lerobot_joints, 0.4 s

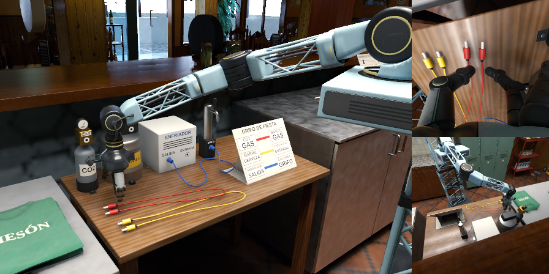R joints 10 107 77 60 83 -71 -95, 822 281 64, -3 1 -100, 84 -54 -3, 21, tips 0 -24 176, 30 125 157, 0 21 178, -30 124 157. Torso joints 776. Base. Camera -38 1040 716, 51 -78 -36, -83 -55 3
{"j1.pos": 10.1, "j2.pos": 107.0, "j3.pos": 77.1, "j4.pos": 59.8, "j5.pos": 82.7, "j6.pos": -71.0, "j7.pos": -94.6, "grip.pos": 14, "thumb_x.pos": 0.0, "thumb_y.pos": -23.6, "thumb_z.pos": 176.2, "index_x.pos": 30.3, "index_y.pos": 124.7, "index_z.pos": 156.8, "middle_x.pos": 0.0, "middle_y.pos": 20.7, "middle_z.pos": 178.1, "ring_x.pos": -30.3, "ring_y.pos": 124.3, "ring_z.pos": 157.3, "t1.pos": 776.0, "forward.pos": 0.0, "left.pos": 0.0, "turn_left.pos": 0.0}

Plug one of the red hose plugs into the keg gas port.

{"j1.pos": 8.9, "j2.pos": 107.7, "j3.pos": 77.3, "j4.pos": 57.4, "j5.pos": 82.7, "j6.pos": -70.2, "j7.pos": -95.6, "grip.pos": 14, "thumb_x.pos": 0.0, "thumb_y.pos": -23.5, "thumb_z.pos": 176.3, "index_x.pos": 30.3, "index_y.pos": 124.8, "index_z.pos": 156.8, "middle_x.pos": 0.0, "middle_y.pos": 19.9, "middle_z.pos": 177.6, "ring_x.pos": -30.3, "ring_y.pos": 124.5, "ring_z.pos": 157.1, "t1.pos": 776.0, "forward.pos": 0.1, "left.pos": 0.0, "turn_left.pos": 0.0}
